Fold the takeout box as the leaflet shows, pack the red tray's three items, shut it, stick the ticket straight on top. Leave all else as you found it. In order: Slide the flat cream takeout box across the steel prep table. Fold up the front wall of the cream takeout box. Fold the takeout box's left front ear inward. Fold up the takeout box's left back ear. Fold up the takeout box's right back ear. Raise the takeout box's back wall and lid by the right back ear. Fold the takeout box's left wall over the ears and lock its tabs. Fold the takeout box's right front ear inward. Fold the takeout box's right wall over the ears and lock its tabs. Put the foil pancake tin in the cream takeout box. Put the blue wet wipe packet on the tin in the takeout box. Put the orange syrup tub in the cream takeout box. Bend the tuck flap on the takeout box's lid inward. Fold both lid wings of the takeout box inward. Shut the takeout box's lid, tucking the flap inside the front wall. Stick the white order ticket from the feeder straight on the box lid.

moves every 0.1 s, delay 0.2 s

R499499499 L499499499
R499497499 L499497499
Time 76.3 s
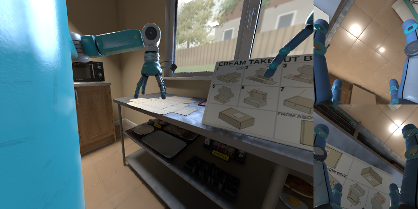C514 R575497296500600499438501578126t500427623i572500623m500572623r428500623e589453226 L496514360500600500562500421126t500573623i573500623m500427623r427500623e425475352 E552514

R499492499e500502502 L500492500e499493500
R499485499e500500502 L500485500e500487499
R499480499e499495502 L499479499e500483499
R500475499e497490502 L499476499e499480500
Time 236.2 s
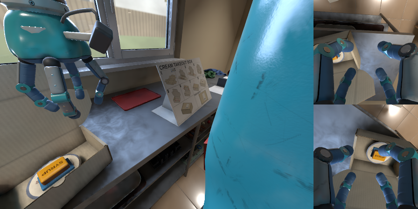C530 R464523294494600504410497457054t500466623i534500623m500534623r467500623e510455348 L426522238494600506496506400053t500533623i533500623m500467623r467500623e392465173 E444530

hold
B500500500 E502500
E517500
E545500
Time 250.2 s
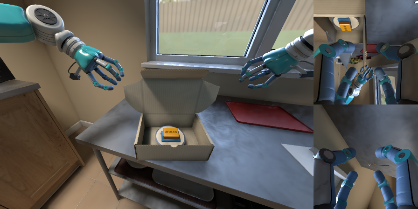C531 R591533351476581554406496465044t500471623i529500623m500528624r471500623e626445270 L465526342572569505448549570048t500530623i531500623m500469623r469500623e385489280 E500531

R489506489487492502500e491503510
R486503488489490505500e494505508
R480499489490488508500e494505507
R476496490491488510500e494505507
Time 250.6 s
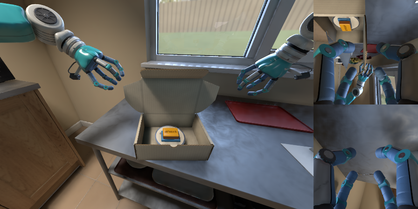C531 R589539347474590534410490457044t500471623i529500623m500528624r471500623e621446275 L465526342572569505448549570048t500530623i531500623m500469623r469500623e385488280 E500531

R475493491494488512500e496506506
R475490492496488513500e497505504
R476487494498489514500e497505504
R478486497499490514500e496504504
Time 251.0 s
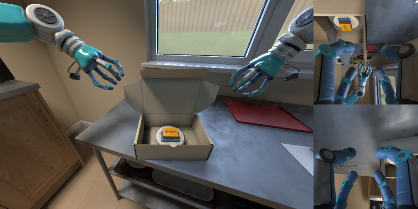C531 R578538343456588516422472445044t500471623i529500623m500528624r471500623e619448277 L465526342572569505448549570048t500530623i531500623m500469623r469500623e385488280 E500531

R481486498500492512500e498505503
R484486499502494511500e500504501
R488488499502495509500e499503502
R491491499501496506500e498502502
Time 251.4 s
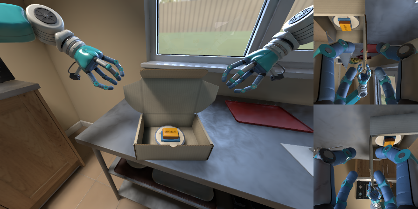C531 R568532341438578507438456435044t500471623i529500623m500528624r471500623e618450279 L465526342572569505448549570048t500530623i531500623m500469623r469500623e385488280 E500531

R494494499501498504500e499501501
hold
hold
hold
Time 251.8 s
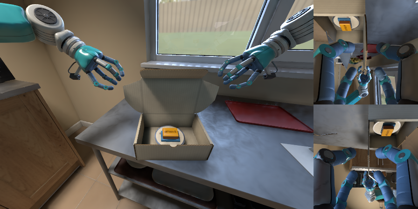C531 R564529341430571504447452431044t500471623i529500623m500528624r471500623e617451280 L465526342572569505448549570048t500530623i531500623m500469623r469500623e385488280 E500531

hold
R494505499500499500500t500501500i499500500m500499500r501500500 L506505501t500499500i499500500m500501500
R487512499t500503500i497500500m500497500r503500500 L512511502501501501500t500495499i494500499m500506499r506500499
R486513500t500504499i495500499m500494498r505500499 L513513502t500497500i497500500m500503500r503500500
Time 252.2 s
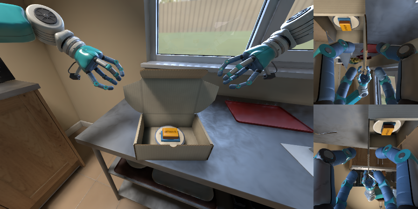C531 R564529341430571505447452430044t500471623i529500623m500528624r471500623e617451280 L465526342572569505448549570048t500530623i531500623m500469623r469500623e385488280 E500531

R488511500t500503500i497500500m500496500r503500500 L513511502t500495500i495500500m500504500r504500500
R489509500t500503499i497500499m500496499r503500499 L512511500i496500501m500504501r504500501
R490508500t500506498i492500497m500491497r508500497 L511510499t500497500i496500500e508504504
R493505499t500501500i498500500m500498500r501500500 L507505499t500496499i495500499m500505499r505500499e505499504
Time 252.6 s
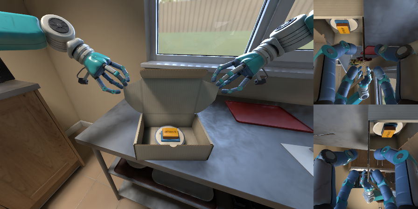C531 R558534341429571504448451430036t500475623i525500623m500524623r475500623e615454283 L471532343571570505448548571040t500526623i527500623m500473623r473500623e390492282 E500531

Rt500504499i494500498m500494498r506500498 L502500500t500499500i499500500m500501500r501500500e502499502
R500498499t500499501i501500501m500501501r499500501 L500498499500500500500m500501500r501500500
Rt500504499i495500499m500494498r505500499 Lt500497500i497500500m500504500r503500500
Rt500502501i499500502m500499502r501500502 Lt500496500i495500500m500505500r505500500
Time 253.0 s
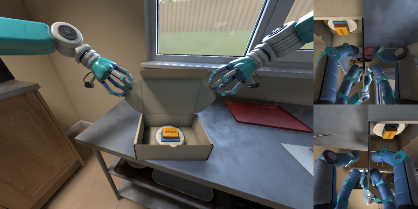C531 R555537341429571504448452430028t500478622i521500622m500519622r479500622e613456284 L474535343571570505448548571032t500522623i522500623m500477623r477500623e392492283 E500531

Rt500503501m500499502 Lt500496500i495500500m500505500r505500500
Rt500502501i498500501m500498501r501500501 Lt500496500i495500500m500505500r505500500
Rt500504500i496500500m500496500r504500500 Lt500496500i495500500m500505500r505500500
Rt500505500i496500500m500495500r504500500 Lt500496500i495500500m500505500r505500500
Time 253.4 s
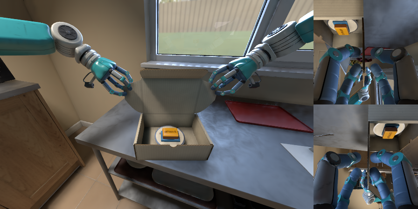C531 R555537341429571504448452430023t500481623i519500623m500517623r481500623e613456284 L474535343571570505448548571025t500519623i519500623m500481623r481500623e392492283 E500531

Ri496500500m500495500r504500500 Lt500496500i495500500m500505500r505500500
Rt500504500i496500500m500495500r504500500 Lt500496500i495500500m500505500r505500500
Rt500505500i496500500m500500499r504500500 Lt500496500i495500500m500506500r505500500
Ri495500500r504500500 Lt500496500i494500500m500506500r505500500
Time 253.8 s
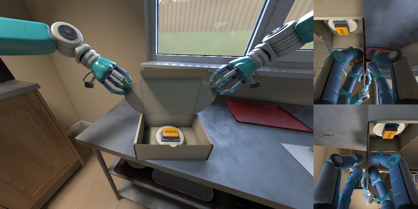C531 R555537341429571504448452430014t500486623i515500623m500514624r485500623e613456284 L474535343571570505448548571015t500514623i514500623m500486623r486500623e392492283 E500531

Rt500505500i495500500r504500500 Lt500496501i494500500m500506500r506500500
Rt500505500i495500500r505500500 Lt500498500i498500499m500503499r502500499
Rt500499500i500500499r505500500 L500499499t500496497i492500495m500509495r508500495
Rt500499499i501500499r505500500 Lt500492494i486500491m500515490r514500491
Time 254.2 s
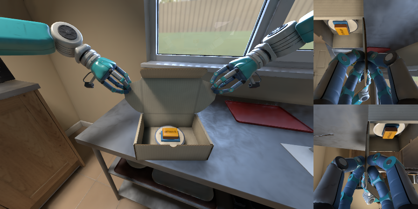C531 R555537341430571504448452430009t500491623i511500624m500513623r489500623e613456284 L474535343571570505448548571006t500510624i510500624m500490625r490500624e392492283 E500531

Rt500504498i495500497m500498499r503500498 Lt500489493i483500489m500518488r517500489
Rt500509496i487500494m500492496r509500494 Lt500490494m500517489
Rt500513494i482500491m500486493r514500490 Lm500516490
Rt500512493i481500490m500486493r516500489 Li485500491
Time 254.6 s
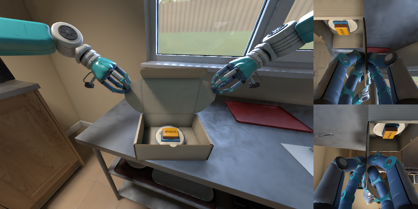C531 R555537341429571504448452430009t500491623i511500623m500513622r492500624e613456284 L474535343571570505448548571003t500509622i508500623m500492623r492500623e392492283 E500531

Rt500512493m500489494r516500490
hold
hold
hold
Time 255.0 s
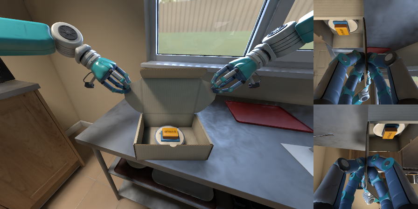C531 R555537341430571504448452430003t500493623i509500623m500509621r493500622e613456284 L474535343571570505448548571003t500509622i508500623m500492623r492500623e392492283 E500531

hold
R501497499501500501500
hold
hold
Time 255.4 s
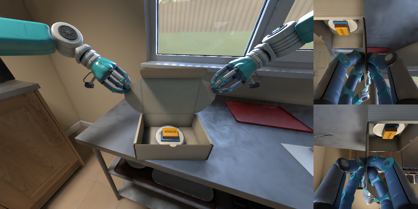C531 R555537341430571504448452430003t500493623i509500623m500509621r493500622e613456284 L474535343571570505448548571003t500509622i508500623m500492623r492500623e392492283 E500531

R500498499i482499489m499490495r515499491
hold
R500498498500502500500 L499498498500498500500
R499498492499513500500 L500499492499487500500
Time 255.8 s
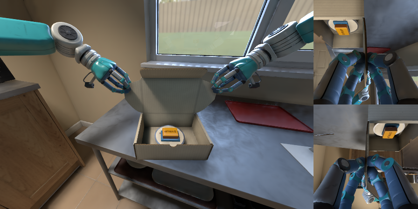C531 R555537341429570504448452430003t500493623i509500623m500509621r493500623e613456284 L474535343571570505448548571003t500509622i508500623m500492623r492500623e392492283 E500531

R498498485498524500500i482499489m499490494r515499491 L502499486498475500500
R496497481498527502500i482499489m499490494r515499491 L504499482498472499500
R494498483498527504500i482499489m499490494r514499491 L506499482498474496500
R492500486499526505500i483499489m498490494r514499491 L509499483499475494500e490514487
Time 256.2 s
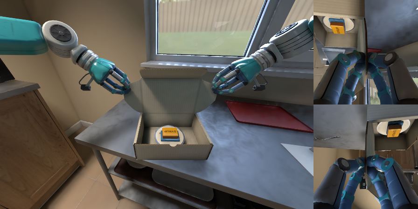C531 R555537339431571516435451442003t500493623i508500623m500509621r493500623e617453280 L474535341569570517436549559003t500509622i508500623m500492623r492500622e386490280 E500531

R490499486500526507500i483499489m498490494r514499491 L511500484499474493500e497538483
R487499485499526510500i483499489m498490494r514499491 L514500484499473490500e503549481
R485499486499525513500t499513492i483499489m498490494r514499491 L517500486499473486500e512554480
R482499488499524516500i483498489m498490494r514498491 L520500488499475483500
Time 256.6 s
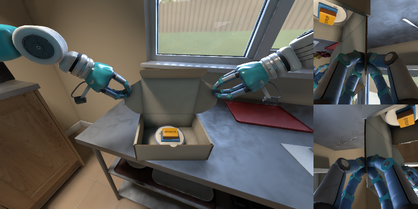C531 R553537333438566542421445472003t500493623i508500623m500509621r493500622e625453273 L476535334563566541422555530003t500508622i508500623m500492623r492500622e381495274 E500531

R479499489499523519500t499512493i482498489m498490494r513498492 L522500489498476481500
R477501489499520520500t499512493i481498488m498489493r513498492 L523501489498479481500
R478503489500515519500t499512493i480499487m498487492r514498492e499551493 L521503488500483482500t500492496m499518489r516500491
R482507487502508516500i479499487m498486492r513499493e498544491 L517507486503488487500i483500489m500519488
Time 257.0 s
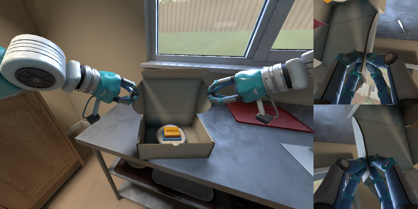C531 R546538328446555563430428503004t500494622i510500624m500511622r492500623e633473267 L483536330557553563432573500003t500508621i508500623m500491624r491500623e388519265 E500531

R488511482506502510500t500511494i480500488m500484491r516500491 L511511481506492494500
R492515478508498505500 L507515478509495499500
R494518478509496504500 L505518479510495501500
R495520480509495503500 L503521480511494503500
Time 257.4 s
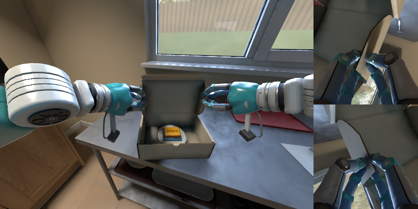C531 R542540323448542575447416511007t500493622i512500625m500514624r492500622e633491263 L488539324550541577446584490006t500508622i510500624m500489625r491500623e399536252 E500531

R496522482510494501500 L502523482512494504500
R498524484512494498500e498529477 L501525485514494506500
R499524486516494494500e496527478 L499526487515494509500
R499519489514495494500t500508495i482500489m500485492r512500493e496521483 L499521490511496508500
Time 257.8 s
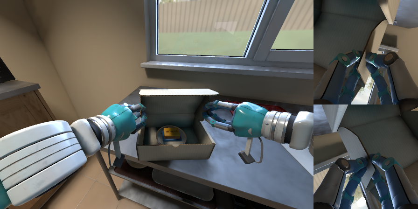C531 R541547316446529579448415496008t500494623i512500625m500515624r492500622e634505253 L488546317539527588442582501005t500508622i510500624m500490624r491500623e406546233 E500531

R498511494506496497500t500497499i494500494m500496496r500500498 L500512495504499504500
Rt500484500i509500497m500508499r487500500 L500506499500500502500t500491495i484500490m500517490r517500490
Rt500480501i514500498m500512500r482500501 L501503500499500501500
Rt500483501i516500499m500513501r481500502
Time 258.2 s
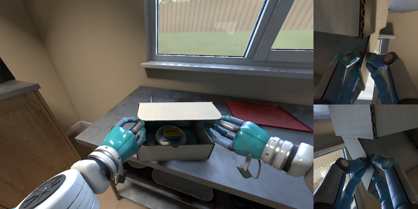C531 R542554312445518581442421478008t500493622i512500625m500514623r492500622e633513246 L487553313531514594434575510004t500508622i509500623m500491623r491500623e411550220 E500531

R499500500i510500501m500508501r485500502
Rt500498500m500503500r495500501
Rr500500501
Rr502500500
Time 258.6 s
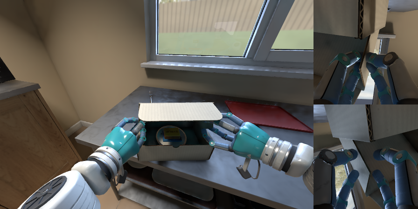C531 R542554311443519580443421478039t500473623i526500623m500526623r473500623e633513246 L487553313531514594434574510003t500508622i509500623m500491623r491500623e412550220 E500531

hold
Ri499500500
hold
Rr501500500
hold
Li484501490m499516490r518501489
hold
